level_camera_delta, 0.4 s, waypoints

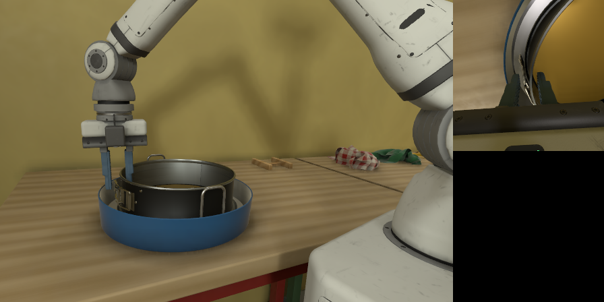R -202 170 523, 5 100 0, 94 -5 34, 26. Camera 249, 1 18 98, 100 -6 0

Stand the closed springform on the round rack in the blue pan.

R499411500501500499540
